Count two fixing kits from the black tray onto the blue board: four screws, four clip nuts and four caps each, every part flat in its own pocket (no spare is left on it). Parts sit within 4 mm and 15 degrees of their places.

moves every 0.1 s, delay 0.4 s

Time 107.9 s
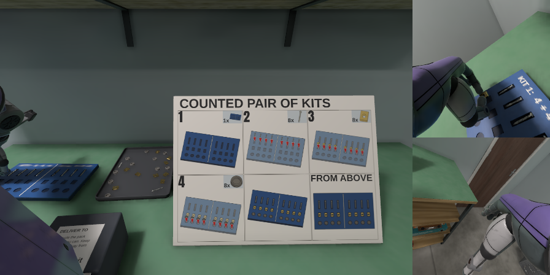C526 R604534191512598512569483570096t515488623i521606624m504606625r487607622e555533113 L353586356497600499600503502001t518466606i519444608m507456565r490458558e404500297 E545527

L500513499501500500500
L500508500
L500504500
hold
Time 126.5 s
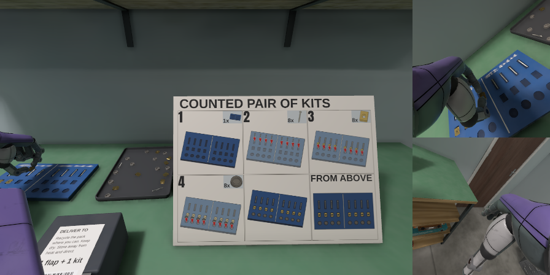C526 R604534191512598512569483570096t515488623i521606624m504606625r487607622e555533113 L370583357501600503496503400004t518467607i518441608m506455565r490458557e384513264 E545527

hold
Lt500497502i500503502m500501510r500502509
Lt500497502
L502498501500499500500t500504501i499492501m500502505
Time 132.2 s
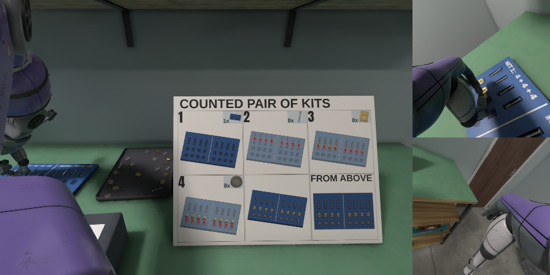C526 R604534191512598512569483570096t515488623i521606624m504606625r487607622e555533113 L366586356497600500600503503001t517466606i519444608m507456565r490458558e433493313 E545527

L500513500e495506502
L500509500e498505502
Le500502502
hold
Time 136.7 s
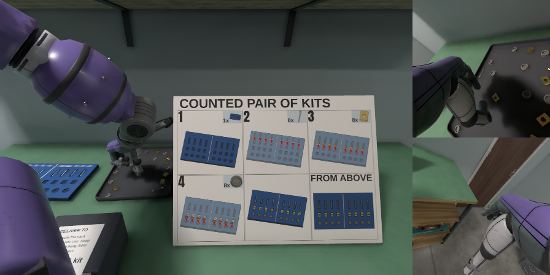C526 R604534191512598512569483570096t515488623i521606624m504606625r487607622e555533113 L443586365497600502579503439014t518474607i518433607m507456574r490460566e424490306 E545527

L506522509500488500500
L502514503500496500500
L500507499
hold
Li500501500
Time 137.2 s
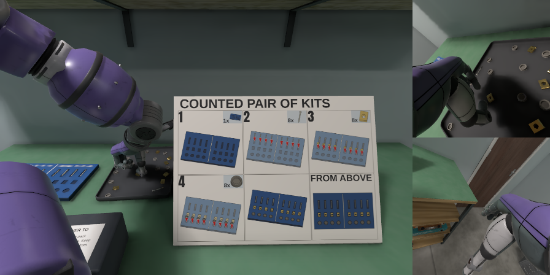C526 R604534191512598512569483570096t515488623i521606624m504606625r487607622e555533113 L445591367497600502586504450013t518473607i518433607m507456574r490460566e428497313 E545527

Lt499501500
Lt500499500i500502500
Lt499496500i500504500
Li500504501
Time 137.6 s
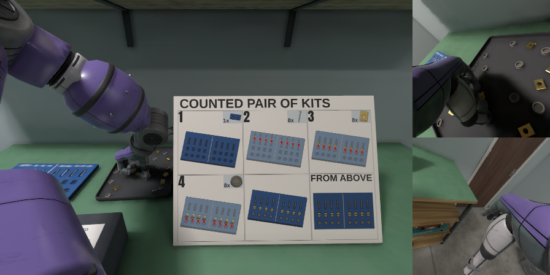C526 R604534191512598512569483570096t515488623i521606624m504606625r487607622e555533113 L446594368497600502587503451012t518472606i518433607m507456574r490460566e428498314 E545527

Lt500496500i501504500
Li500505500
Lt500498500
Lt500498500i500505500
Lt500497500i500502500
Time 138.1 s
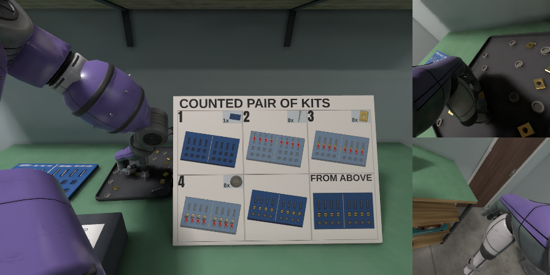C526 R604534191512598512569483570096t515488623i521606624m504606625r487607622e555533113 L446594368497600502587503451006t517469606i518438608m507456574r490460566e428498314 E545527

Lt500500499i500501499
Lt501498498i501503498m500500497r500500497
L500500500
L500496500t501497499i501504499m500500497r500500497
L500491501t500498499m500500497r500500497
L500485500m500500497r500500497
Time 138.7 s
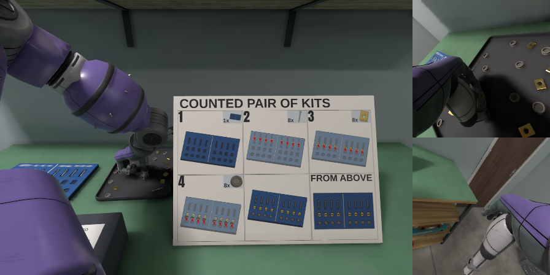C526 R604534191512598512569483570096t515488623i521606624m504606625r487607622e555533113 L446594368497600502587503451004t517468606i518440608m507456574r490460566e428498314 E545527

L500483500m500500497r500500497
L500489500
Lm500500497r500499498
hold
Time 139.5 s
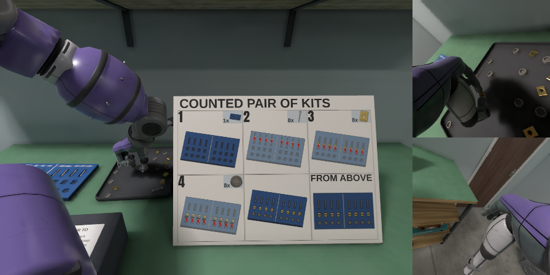C526 R604534191512598512569483570096t515488623i521606624m504606625r487607622e555533113 L446587367497600502587503451003t518467606i519441608m507456566r490459559e427494311 E545527

L457489530500516500500e478500486
L448491530500520500500e474503484
L443493526501522500500e473504481
L441495516501523500500
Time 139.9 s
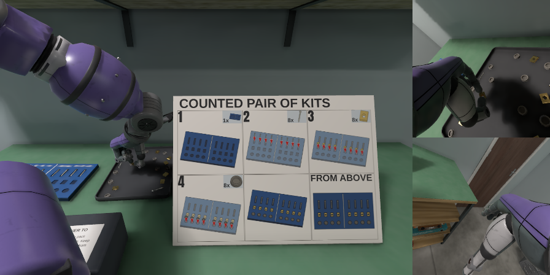C526 R604534191512598512569483570096t515488623i521606624m504606625r487607622e555533113 L441584372497600502584503445004t518467606i519441608m507455564r490458558e423494308 E545527

L440496506501524501500
L441498494501524501500
L445499484501523500500
L450500475500522500500
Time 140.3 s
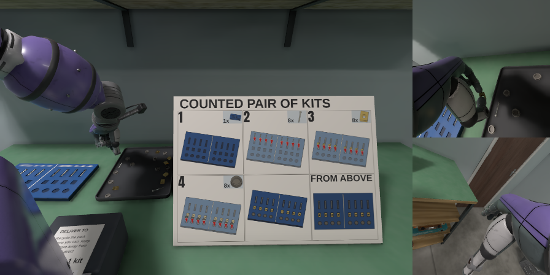C526 R604534191512598512569483570096t515488623i521606624m504606625r487607622e555533113 L418580383498600502564503423004t518467606i519441608m507455564r490458557e411495300 E545527

L453502468500521501500
L457505461500520501500
L461509456500519501500
L469512460500515500500
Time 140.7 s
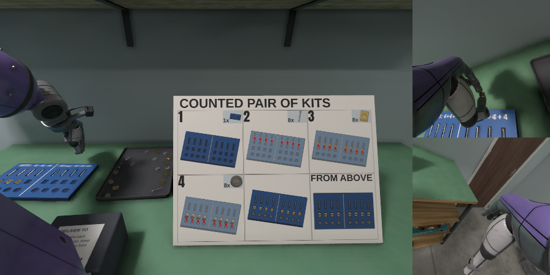C526 R604534191512598512569483570096t515488623i521606624m504606625r487607622e555533113 L391580378500600503530503405004t518467606i519441608m507455564r490458557e398499286 E545527

L481513472499510500500
L491510485499506501500
L497504495
hold
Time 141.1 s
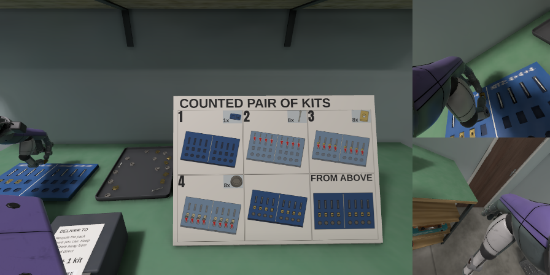C526 R604534191512598512569483570096t515488623i521606624m504606625r487607622e555533113 L376582363500600504506504400004t518467606i519441608m507455564r490458557e384514265 E545527

hold
L500501500
L500507500
L500512500499500499500
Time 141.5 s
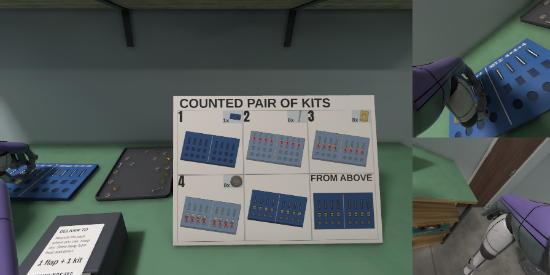C526 R604534191512598512569483570096t515488623i521606624m504606625r487607622e555533113 L373586357500600504499504400004t518467606i519441608m507455564r490458557e383517261 E545527

L500512500
L500508500
L500504500
hold
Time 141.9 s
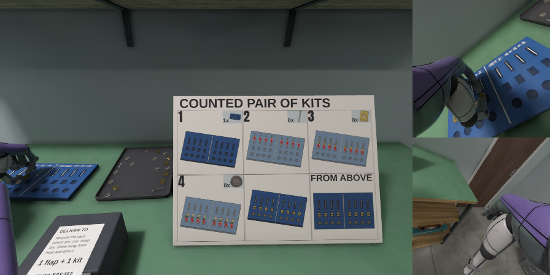C526 R604534191512598512569483570096t515488623i521606624m504606625r487607622e555533113 L372588357500600503499503400004t518467606i519441608m507455564r490458557e383519262 E545527

hold
Lt500499499i500502499
Lt499500500i500501500
Lt500501500i500499500
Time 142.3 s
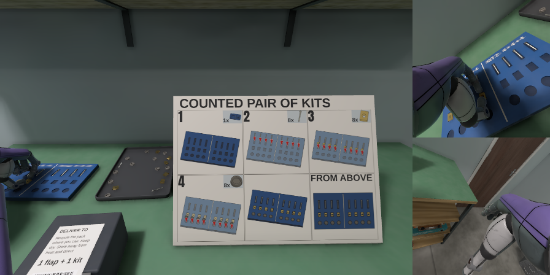C526 R604534191512598512569483570096t515488623i521606624m504606625r487607622e555533113 L373591357500600503499503400004t518467606i519441608m507455564r490458557e382520263 E545527

L500499500t500502500i500498500
L500495500t501503500i500497500
L500491501t500503500i499495500m500501504r500501504
L503486508500497500500m500500506r500501505
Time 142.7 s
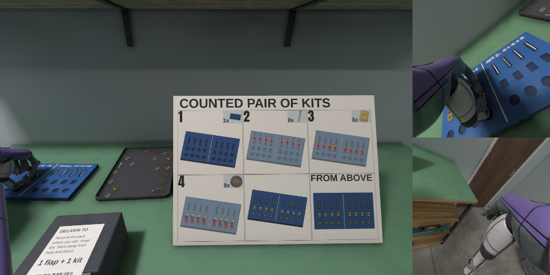C526 R604534191512598512569483570096t515488623i521606624m504606625r487607622e555533113 L373591357500600503499503400004t517467606i519441608m507455564r490458557e382520263 E545527

L507483519501493500500m500500506r500501506
L515483535500488500500m499500505r500501505
L522485548500483500500m499501504
L529488554500480501500
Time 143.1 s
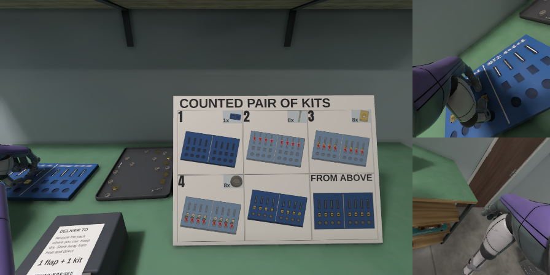C526 R604534191512598512569483570096t515488623i521606624m504606625r487607622e555533113 L373586359500600503502503400010t517471606i518435608m507456569r490459562e383517263 E545527

L534492552500478501500
L541495549501476500500
L546497545501475500500
L550497537501475500500
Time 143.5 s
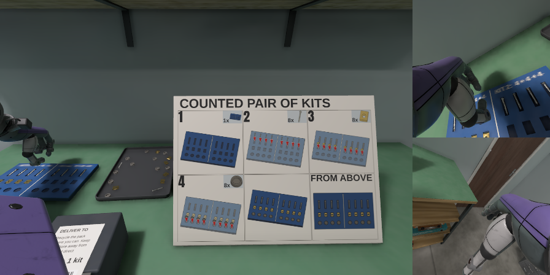C526 R604534191512598512569483570096t515488623i521606624m504606625r487607622e555533113 L383580379499600502527502404010t517471606i518435608m506457574r490460566e392506282 E545527

L554498530501474500500
L556499521501474501500e540506536
L561501514501474500500e548502535
L564503506501476500500e553499530
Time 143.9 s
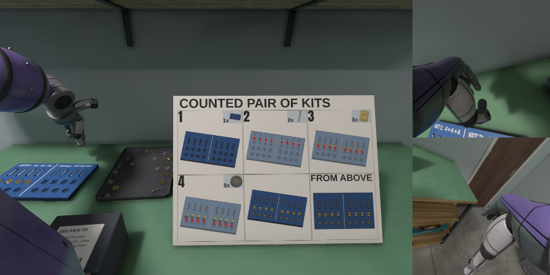C526 R604534191512598512569483570096t515488623i521606624m504606625r487607622e555533113 L401578395499600502557502418010t517471606i518435608m506457574r490460566e408504304 E545527

L563506498500477500500e554500524
L563509492500478500500e555501519
L559512489500481499500
L543514490500487499500
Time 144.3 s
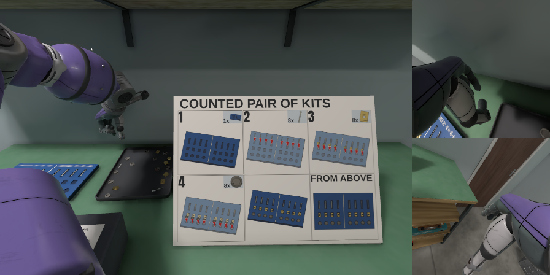C526 R604534191512598512569483570096t515488623i521606624m504606625r487607622e555533113 L426579402497600502583504445010t517471606i518435608m506457574r490460566e428505318 E545527

L526513493500492500500
L510508496500496500500
L503502499
hold
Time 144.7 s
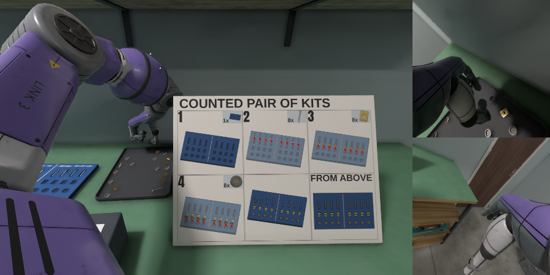C526 R604534191512598512569483570096t515488623i521606624m504606625r487607622e555533113 L451584398496600501596504471010t517471606i518435608m506457574r490460566e448507325 E545527

hold
hold
hold
hold
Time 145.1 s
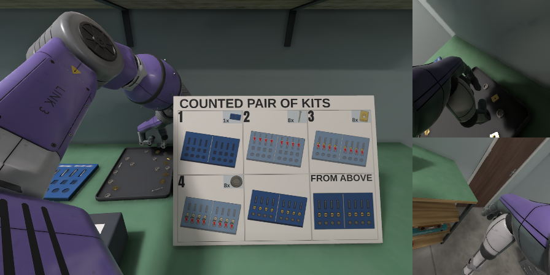C526 R604534191512598512569483570096t515488623i521606624m504606625r487607622e555533113 L453585397496600501596504473010t517471606i518435608m506457574r490460566e451508326 E545527

L499500500
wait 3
L502511506500499500500
L504521511500498499500
L503522508
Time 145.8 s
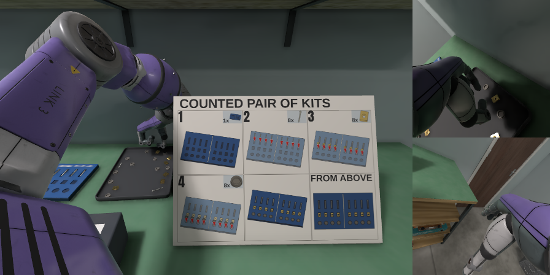C526 R604534191512598512569483570096t515488623i521606624m504606625r487607622e555533113 L452585397496600501596504473010t517471606i518435608m506457574r490460566e451508326 E545527

L501515503500499500500
L500507500
hold
hold
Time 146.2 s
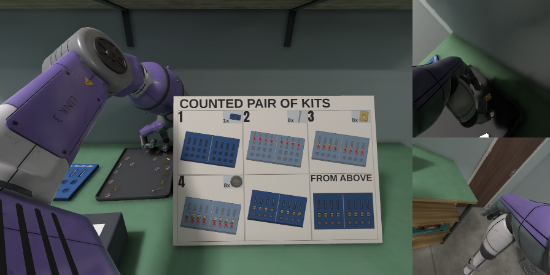C526 R604534191512598512569483570096t515488623i521606624m504606625r487607622e555533113 L453593400497600501597503475010t517471606i518435608m506457574r490460566e454514328 E545527

Lt500498501i500503499
Lt500496501i500506499
hold
Li501505500
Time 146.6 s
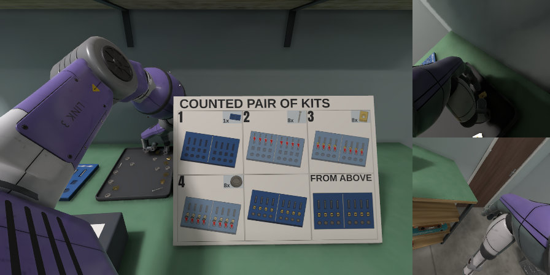C526 R604534191512598512569483570096t515488623i521606624m504606625r487607622e555533113 L453593400497600501597503476009t517470605i518435608m506457574r490460566e455515329 E545527

Li501505501
Lt501499501i501505500
Lt500498501i500505500
Lt501501501i500501500
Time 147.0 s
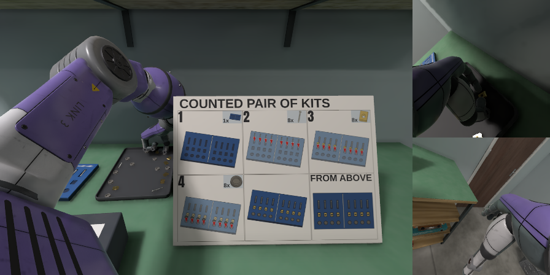C526 R604534191512598512569483570096t515488623i521606624m504606625r487607622e555533113 L453593400497600501597503476003t517466606i518440608m506457574r490460566e455515329 E545527

Lt500500499i500503498
Lt501498498i501504497m500500497r500500497
L500501500
L500497500t501497499i501505498m501500497r500500497
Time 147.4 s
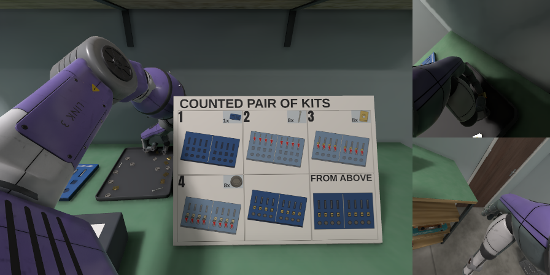C526 R604534191512598512569483570096t515488623i521606624m504606625r487607622e555533113 L453593400497600501597503476000t517465606i519444609m506457574r490460566e455515329 E545527

L500492500m501500497r500500497
L500486500m500500497
L500483500t500496498m500500497r500500497
L500489500
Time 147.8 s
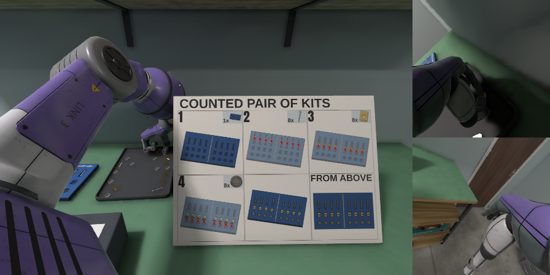C526 R604534191512598512569483570096t515488623i521606624m504606625r487607622e555533113 L453593400497600501597503476000t518466606i519444608m506457570r490460562e454515329 E545527

L500496500m500500497r500499498
hold
hold
L494493496m500499499r499499499
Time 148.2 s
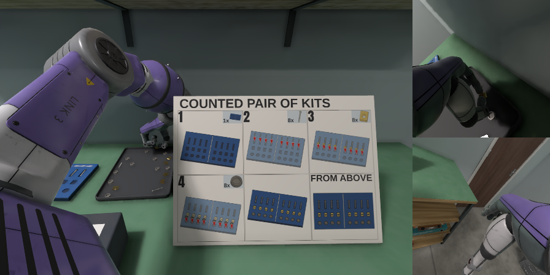C526 R604534191512598512569483570096t515488623i521606624m504606625r487607622e555533113 L453587400497600501597503476000t517466606i519444609m507457567r490460559e454512328 E545527

L485486490500499500500
L470484481500497500500
L458486474499495500500e462478483
L453490470499494500500
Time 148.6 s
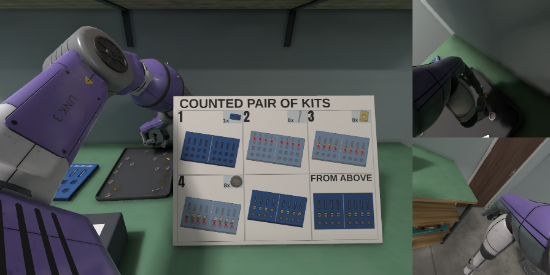C526 R604534191512598512569483570096t515488623i521606624m504606625r487607622e555533113 L452586399497600501597503476000t517466606i519444609m506456565r490459558e452511327 E545527

L452493469499494501500
L451496468499494501500
L451498469500494500500e465488475
L451500468500494500500e471487474
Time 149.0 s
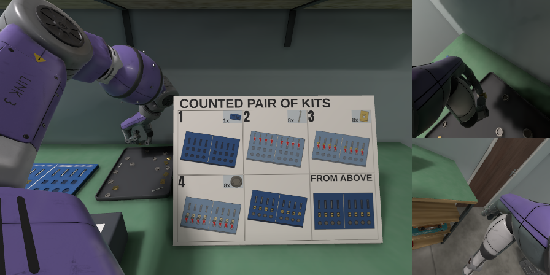C526 R604534191512598512569483570096t515488623i521606624m504606625r487607622e555533113 L437580390497600501598503481001t517466606i519444609m506456564r489458557e437502320 E545527

L451500469499494501500e476487475
L451502469499494501500e480488476
L450504469499494501500
L451507469499494501500
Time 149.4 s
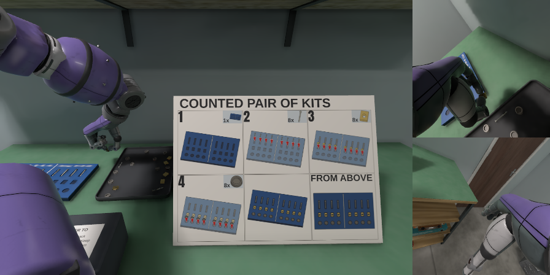C526 R604534191512598512569483570096t515488623i521606624m504606625r487607622e555533113 L414579374497600501600503491001t517466606i519444609m506456564r489458557e421497309 E545527

L454509471500495500500
L467512479500496500500
L480513486
L492509494
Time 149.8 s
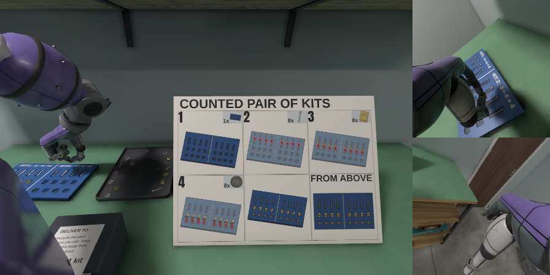C526 R604534191512598512569483570096t515488623i521606624m504606625r487607622e555533113 L393582361497600500600503499001t517466606i519444609m506456564r489458557e413493300 E545527

L498503499500499501500
hold
hold
L500507500
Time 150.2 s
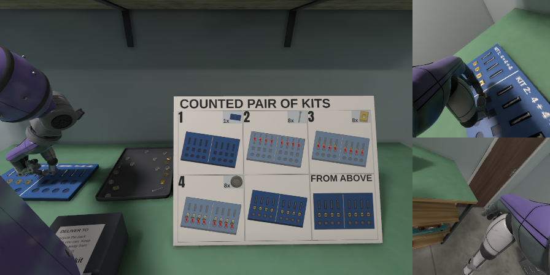C526 R604534191512598512569483570096t515488623i521606624m504606625r487607622e555533113 L385586356497600500600503502001t517466606i519444609m506456564r489458557e410493296 E545527

L499513499
L499513499
L500508500
L501504500
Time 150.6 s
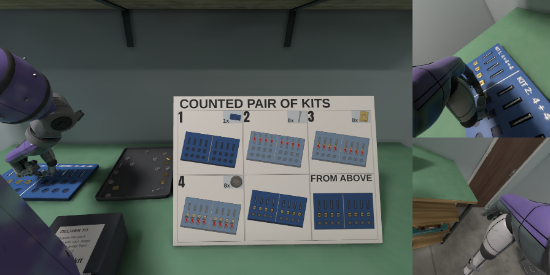C526 R604534191512598512569483570096t515488623i521606624m504606625r487607622e555533113 L385588356496600500600504503001t517466606i519444609m506456564r489458557e410493297 E545527

hold
hold
hold
Lt500498499i500502499
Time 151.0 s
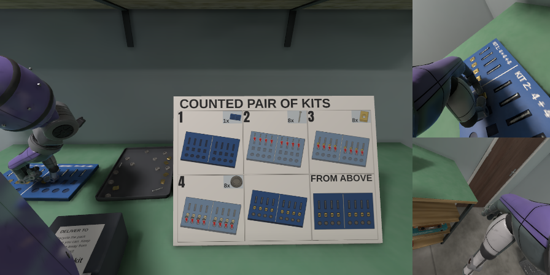C526 R604534191512598512569483570096t515488623i521606624m504606625r487607622e555533113 L385591356496600500600504503001t517466606i519444609m506456564r489458557e410495299 E545527

Lt500499500i500501500
Lt500501500i500499500
Lt500502500i500498500
Lt500503500i500497500
Lt500507501i499491499m500501504r500501503
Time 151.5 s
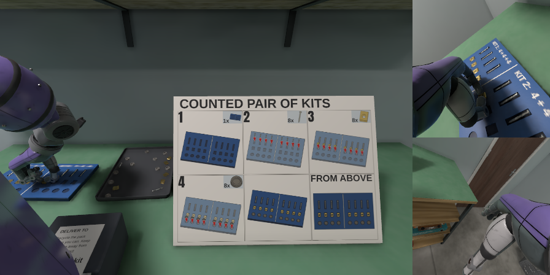C526 R604534191512598512569483570096t515488623i521606624m504606625r487607622e555533113 L385591356496600500600504503001t517466606i519444609m506456564r489458557e410495299 E545527

Lt500504500i499493499m500500506r500501505
Lt500501500m500501507r501502506
Lm500500506r501501505
hold
